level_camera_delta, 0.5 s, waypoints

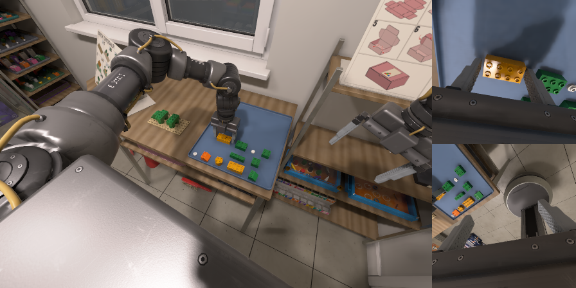R 325 334 218, -21 98 7, 64 18 -75, 110. L 38 596 499, 0 100 0, 92 0 -40, 73. Camera 620, 0 79 61, 100 0 0

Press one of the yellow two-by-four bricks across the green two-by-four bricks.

R500500501 L500499501500500500479
